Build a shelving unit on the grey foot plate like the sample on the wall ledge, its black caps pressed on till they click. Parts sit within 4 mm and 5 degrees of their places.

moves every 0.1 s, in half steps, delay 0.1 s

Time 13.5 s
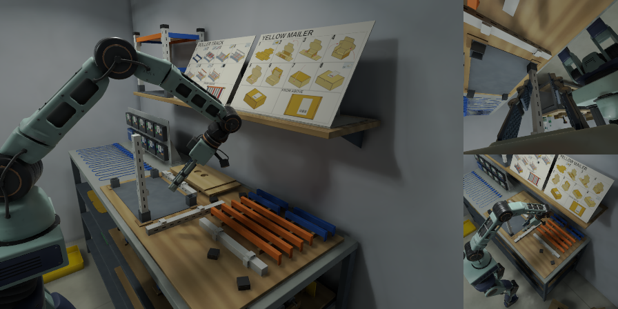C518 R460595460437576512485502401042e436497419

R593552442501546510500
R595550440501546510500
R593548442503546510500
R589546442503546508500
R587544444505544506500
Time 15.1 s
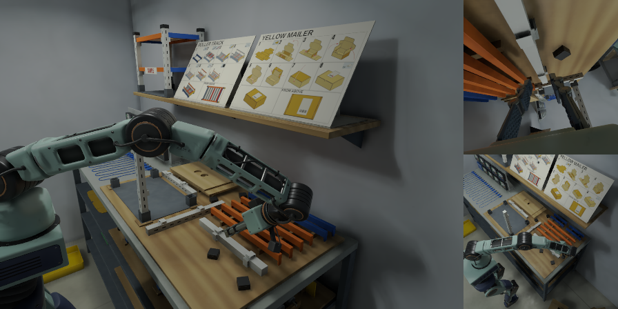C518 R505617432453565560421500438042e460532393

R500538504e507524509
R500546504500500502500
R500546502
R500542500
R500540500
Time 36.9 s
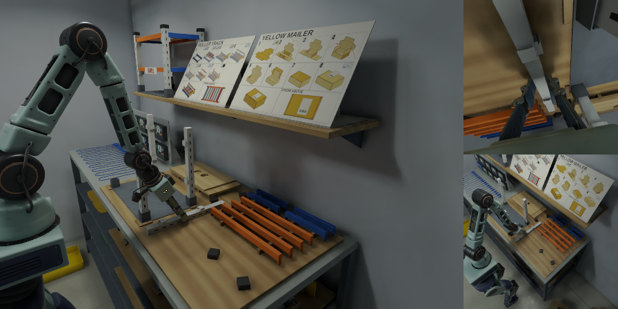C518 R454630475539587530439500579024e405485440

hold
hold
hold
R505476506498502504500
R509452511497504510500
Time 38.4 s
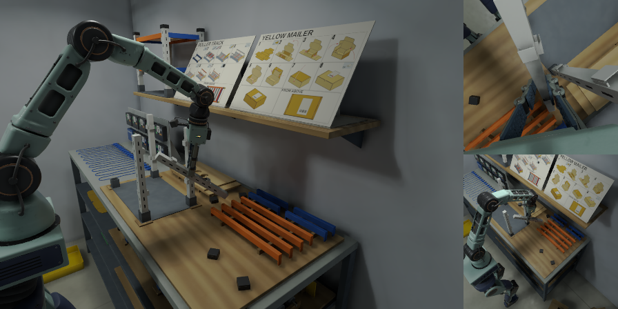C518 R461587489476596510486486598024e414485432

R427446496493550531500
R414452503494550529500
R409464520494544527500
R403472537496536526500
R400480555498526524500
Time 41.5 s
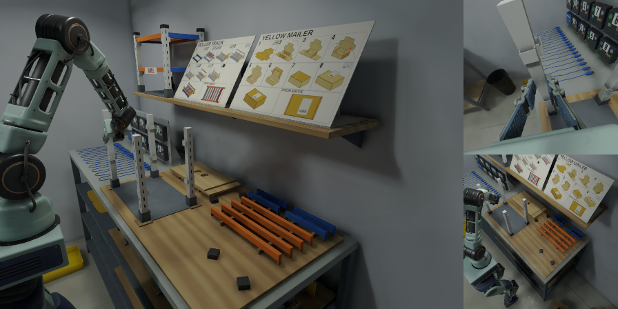C518 R365579547447550568579500562024e395481439

R500510498
R500510498
R500510500
R500510500
R500508500
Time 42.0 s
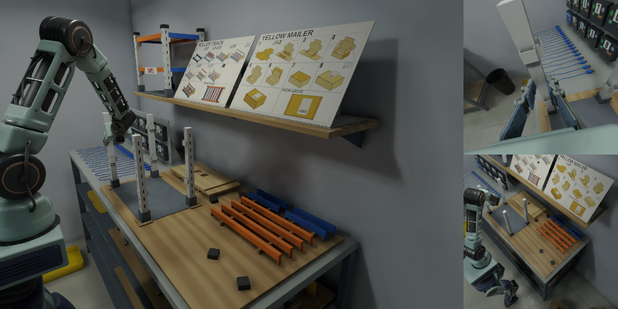C518 R365582547447550568579500562024e396482441

R500510498
R500510498
R500510500
R500510500
R500510500
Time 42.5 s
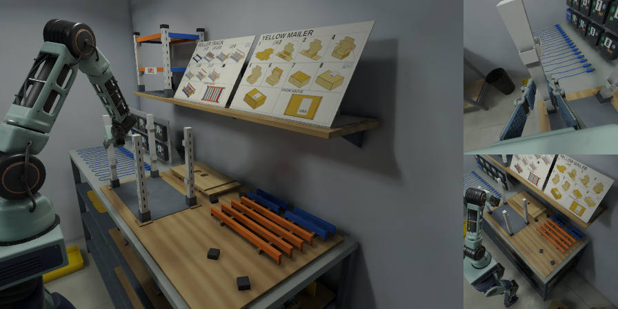C518 R365585547447550568579500562024e397483442

R502508498
R500508498
R500510500
R500510500e497506508
hold
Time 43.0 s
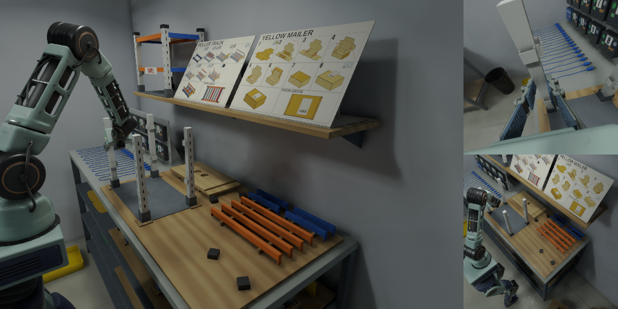C518 R365588547447550568579500562024e397485444

hold
hold
hold
R500502500500500500510
R500502500500500500505
hold
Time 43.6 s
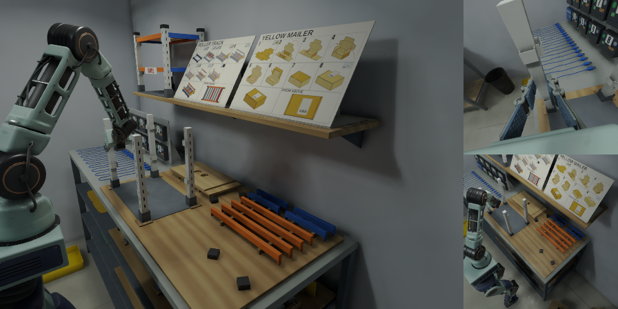C518 R365588547447550568579500562024e397485444

hold
R507492489500500500516
R520480474
R543474458498498496506
R566476450491496493500
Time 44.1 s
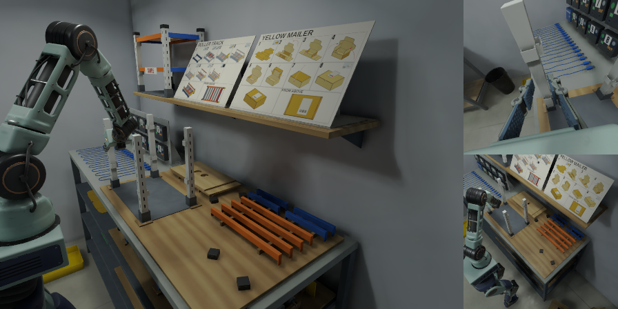C518 R367586545447550568579500562037e397483442

R588478448485494487500
R600482447482494483500
R606488447480494482500
R610494444478494480500
R613500442478496480500
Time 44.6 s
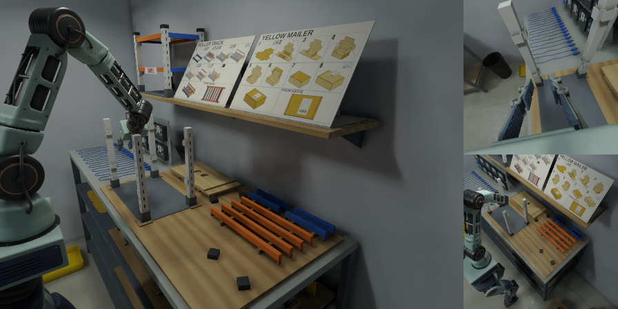C518 R390580531451564559576499565035e396477430

R611506438478498482500
R609514434479500484500
R608520430478500482500
R598526427482500481500
R593532420484502479500
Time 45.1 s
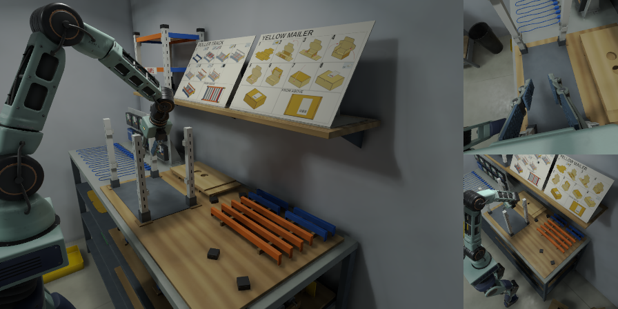C518 R422583512463583543575499567035e399477427

R589538412484502479500
R587538412484502479500
R587540416486502479500
R590540422486502479500
R598538425484502481500
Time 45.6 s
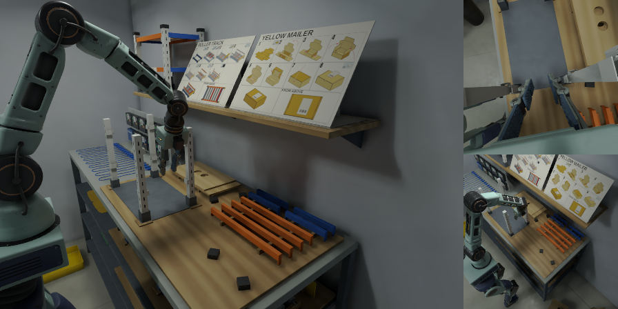C518 R446593489480593532575493566035e402477425

R603536433484504483500
R607536436485504485500
R607534440485502485500
R604534447487502487500
R598534449487504489500
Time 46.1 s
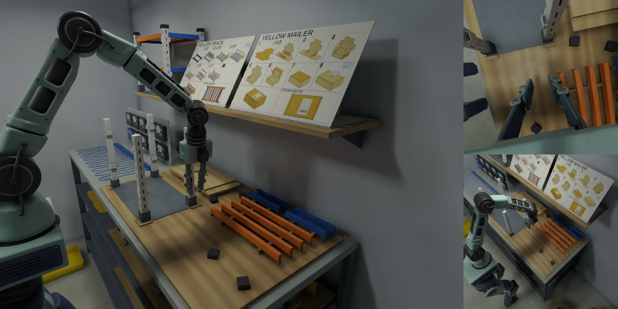C518 R474603471494598519575492565035e414484430

R594534450487506489500
R590536452489504489500
R586536452489504491500
R582534455491504493500
R571530460492504495500
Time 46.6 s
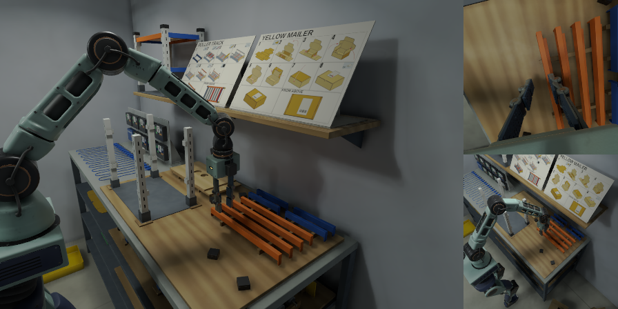C518 R499612457502600508577493563035e428496433

R557526467494504495500
R536516481
R513506493498500496500
hold
hold
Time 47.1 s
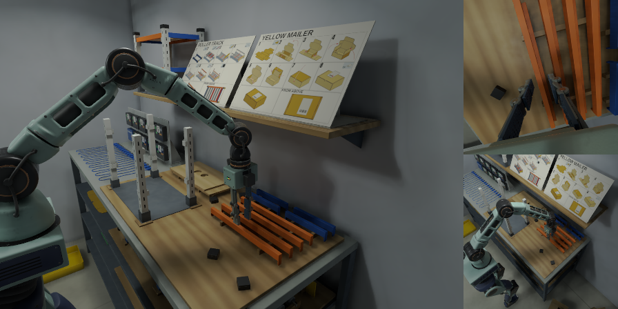C518 R510617451505600504578494562035e433501434

hold
R500520500498502504500
R500542502497502506500
R502550502495500506500
R502542502495500506500
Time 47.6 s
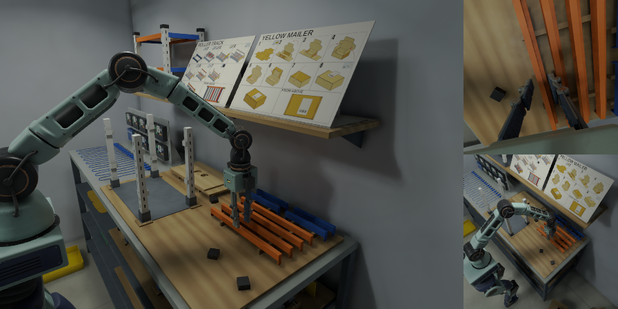C518 R510623451502600502579497561035e436507436

R500524502
hold
hold
R500498500500500500476
R500500500
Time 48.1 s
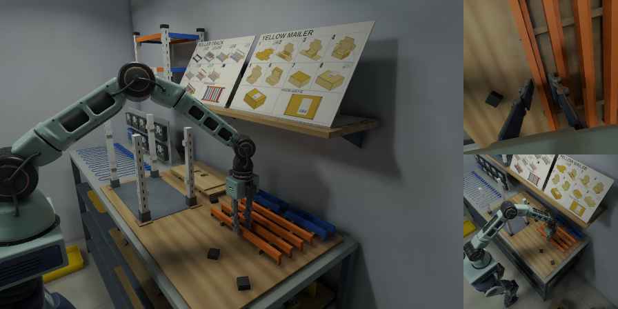C518 R510627452500600500579500561035e438509437

hold
hold
hold
hold
hold
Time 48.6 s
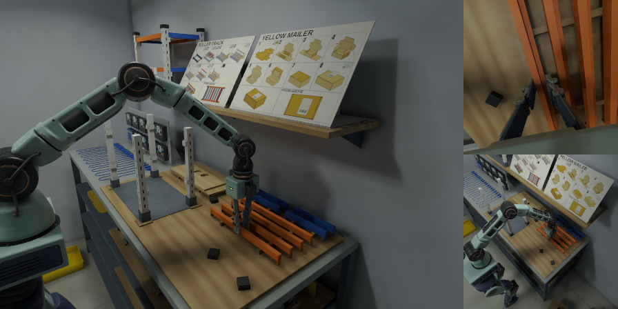C518 R510627452500600500579500561023e438509438

hold
R490478503500490500500
R479456508500478500500
R461434515500462498500
R445422519500450496500
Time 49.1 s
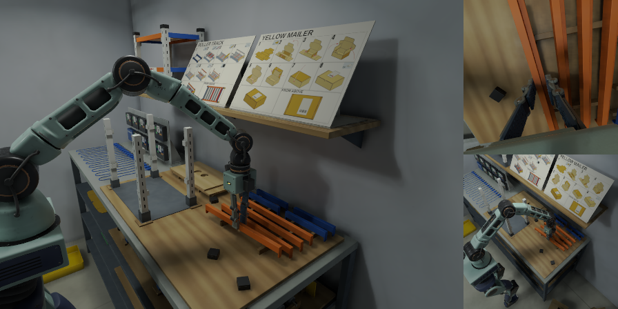C518 R507621453501600500571500570023e435505437

R440416521500444496500
R438414523500440498500
R440418521498440498500
R439416519498440498500
R437412514498442498500
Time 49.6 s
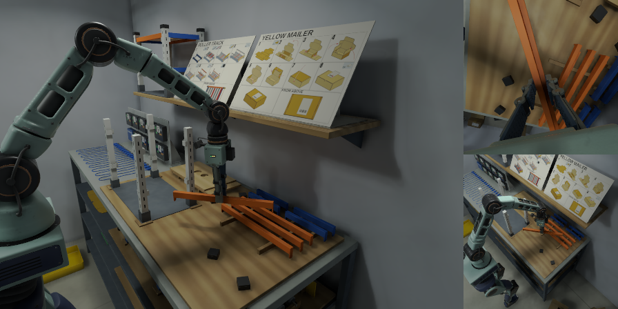C518 R489597459505600501518498598023e415484428

R435410510498444498500
R436412506496446498500
R436408506494444497500
R439412509496444496500
R437410518500442496500
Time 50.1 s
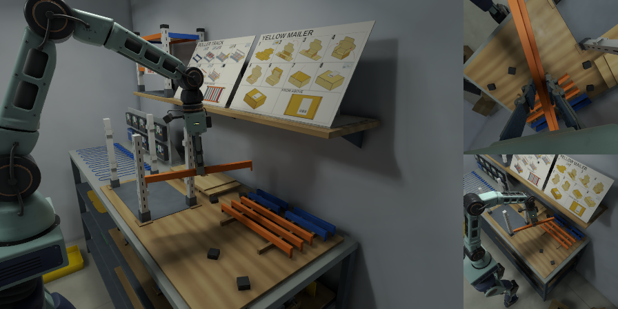C518 R471573461508600501465502594023e396473416

R438414529502442498500
R441420537504444498500
R442420543506442499500
R438422546506440499500
R438434552504438500500
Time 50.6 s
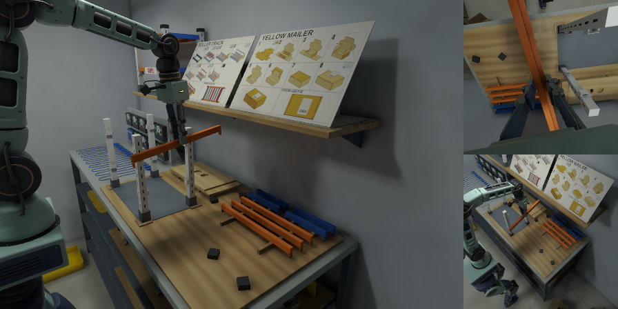C518 R455550471508599509421500561023e384469407

R439452562502436502500
R442478575500436504500
R449508583498440502500
R457536588496446500500
R462556592496450500500
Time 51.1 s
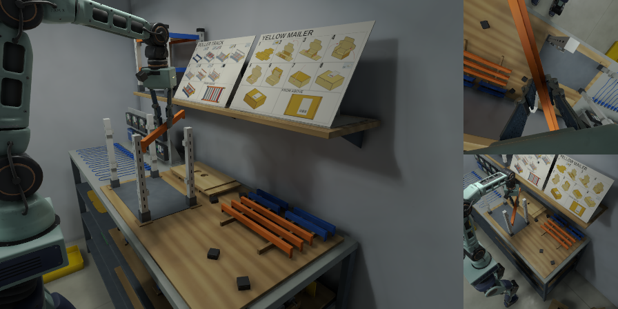C518 R440548491500599510400499508023e387471414

R466570591494456499500
R468574589494458499500
R464572589496460498500
R460572590496460496500e517536577
R453570586496462496500
